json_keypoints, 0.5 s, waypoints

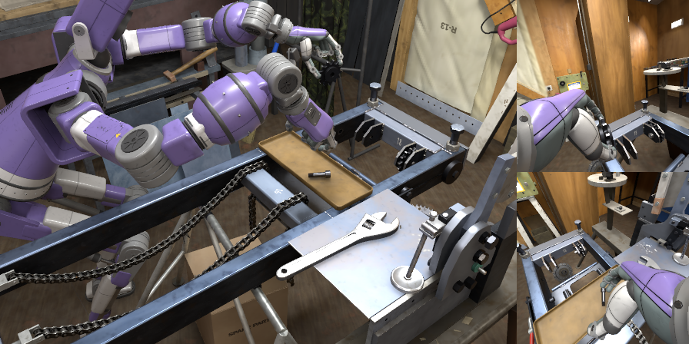R 627 -327 922, -7 56 -83, 82 -44 -36, 68, tips 15 5 124, 24 88 125, 6 88 125, -10 41 66. L 746 -70 957, 41 -40 -82, -91 -23 -34, 35, tips 15 -12 125, 15 -79 125, 6 -45 63, -10 -43 56. Base. Camera 372 -1251 1555, 12 78 -61, 99 -16 -1
{"right": {"points": [635.1, -393.8, 1021.1, 590.7, -307.9, 937.6, 662.9, -346.4, 905.8], "thumb": [15.0, 5.3, 124.3], "index": [23.6, 88.0, 125.2], "middle": [6.0, 88.1, 125.1], "ring": [-9.8, 40.5, 65.5]}, "left": {"points": [697.3, -21.9, 1055.1, 721.1, -76.1, 947.1, 771.4, -63.5, 966.0], "thumb": [15.2, -11.9, 124.7], "index": [15.0, -79.3, 125.3], "middle": [6.2, -44.6, 63.0], "ring": [-10.0, -43.1, 56.1]}, "base": [0.0, 0.0, 0.000]}

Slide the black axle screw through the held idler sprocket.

{"right": {"points": [645.3, -364.8, 1033.9, 595.4, -326.8, 922.7, 679.3, -348.6, 911.9], "thumb": [15.5, 4.8, 124.3], "index": [23.7, 88.3, 125.2], "middle": [6.1, 87.9, 124.9], "ring": [-9.8, 40.3, 65.2]}, "left": {"points": [712.8, -2.3, 1053.1, 752.6, -47.3, 947.2, 786.8, -31.5, 961.0], "thumb": [17.6, -32.0, 121.7], "index": [17.0, -60.8, 122.4], "middle": [6.3, -44.7, 63.0], "ring": [-9.9, -43.4, 56.1]}}
